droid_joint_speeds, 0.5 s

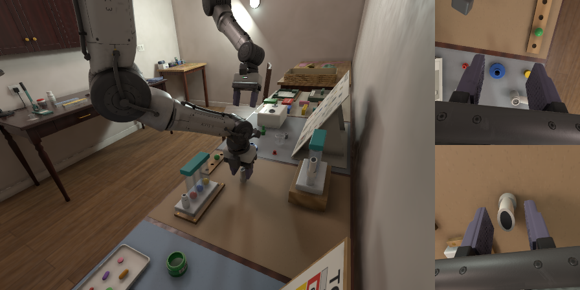R joints -20 3 -57 76 -11 -54 152, 48 52 45, 0 17 -98, 100 -3 0, 42. L joints -63 35 -14 127 30 -47 110, -8 212 228, 1 -43 -90, -100 -2 0, 54. Torso joints 670. Base. Camera 295 -486 470, -47 75 -47, 87 49 -8

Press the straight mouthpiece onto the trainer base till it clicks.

[0.01, -0.02, 0.01, -0.06, 0.00, 0.04, 0.00, 0.86, 0.00, 0.00, 0.00, 0.00, 0.00, 0.00, 0.00, 0.42, 0.000, 0.000, 0.000, 0.000]
